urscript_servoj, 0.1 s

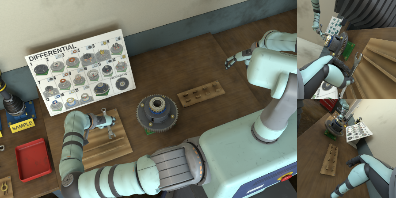R joints 46 81 -62 111 110 -43 -20, 421 -269 153, 0 1 -100, 50 87 1, 81, tips 13 -8 104, 18 86 105, 4 86 105. L joints 19 65 -34 84 133 -67 -85, 417 347 60, 26 -10 -96, 4 99 -10, 9, tips 13 -28 104, 18 -50 106, 4 -48 104. Torso joints 327. Base. Camera -170 375 1180, 49 -18 -85, -37 -93 -1
servoj([0.7996, 1.4156, -1.0807, 1.9294, 1.9187, -0.7433, -0.3448]) # right
rq_move(0) # right
set_thumb([0.013, -0.008, 0.104]) # right
set_index([0.018, 0.086, 0.105]) # right
set_middle([0.004, 0.086, 0.105]) # right
servoj([0.3352, 1.1375, -0.5865, 1.4746, 2.3190, -1.1767, -1.4899]) # left
rq_move(228) # left
set_thumb([0.013, -0.028, 0.104]) # left
set_index([0.018, -0.050, 0.106]) # left
set_middle([0.004, -0.048, 0.104]) # left
set_torso([0.327])
set_base([0.000, 0.000, 0.0000])

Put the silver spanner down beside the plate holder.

rq_move(2) # right
set_thumb([0.013, -0.007, 0.105]) # right
set_middle([0.004, 0.087, 0.105]) # right
servoj([0.2751, 1.1257, -0.5434, 1.4844, 2.3079, -1.1285, -1.5690]) # left
rq_move(255) # left
set_thumb([0.014, -0.036, 0.102]) # left
set_index([0.017, -0.044, 0.104]) # left
set_middle([0.004, -0.047, 0.104]) # left
